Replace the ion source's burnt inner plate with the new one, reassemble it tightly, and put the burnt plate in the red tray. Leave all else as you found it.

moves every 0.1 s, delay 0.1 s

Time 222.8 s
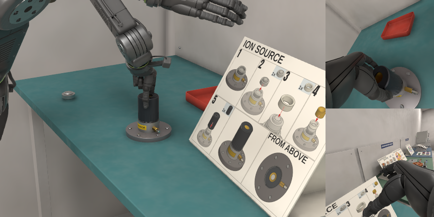C522 R526548493568558545567476430081t513490603i518589604m503590605r489590602l476588586e447525422 L490621572500600500474500403038t512495604i511426605m505462553r492465547l482465543e435533588

L498500500499569500500i501499500m500501505r500501503l500501503e471525574
L498500500499569499500m500501506r500499504l500501502e467531572
L498499501499569499500m500501506r500501505l500501504e464538568
L498499501499569499500m500500504
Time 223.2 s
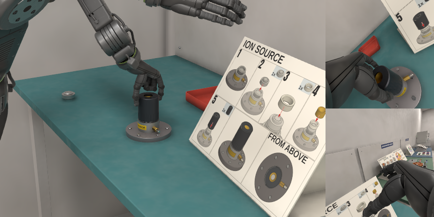C522 R526548493567558545567476430081t513490603i518589604m503590605r489590602l476588586e447525422 L489621572499600500414499450041t512497604i512424605m505463558r492466550l482466545e426538610

L498499502499567499500m500500503r500502503e469533544
L499499502499563499500r500500502l500500501
L500499502499560498500r500499502l501501502e486534525
L501498501498558498500
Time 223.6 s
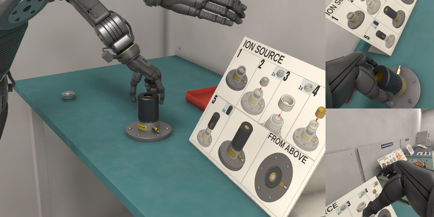C522 R525548493568558545567476430081t513490603i518589604m503590605r489590602l476588586e447525422 L489621572498600501403498525041t512498604i512424605m505464562r492467554l482467548e416548625

L501499501498558499500
L500499501498561500500
L499499500498565500500
L499499499498568500500e534535482
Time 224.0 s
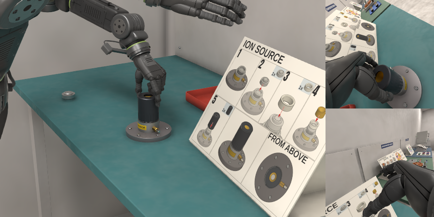C522 R525548493568558545567476430081t513490603i518589604m503590605r489590602l476588586e447524422 L489621573499600502440498580041t512497604i512424605m505464562r492466555l482468550e416562630

L499499498498568501500e539522472
L499499497498551501500
L499499498498530501500e520502482
L498499499
